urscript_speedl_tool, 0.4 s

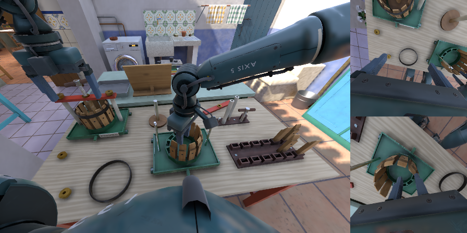R 28 331 250, 0 100 -1, -58 -1 -82, 31. L -293 189 295, -1 100 -2, 99 1 14, 110. Base. Head 7 43. Camera 508, 0 68 73, 100 0 0

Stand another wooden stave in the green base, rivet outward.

speedl(in_tool([0.183, -0.140, -0.002, 0.01, 0.01, -0.34]), a=5) # right
rq_move(183) # right
speedl(in_tool([0.000, 0.000, 0.000, 0.00, 0.00, 0.00]), a=5) # left
rq_move(0) # left
set_base([0.000, 0.000, 0.000])
set_head([0.00, 0.00])
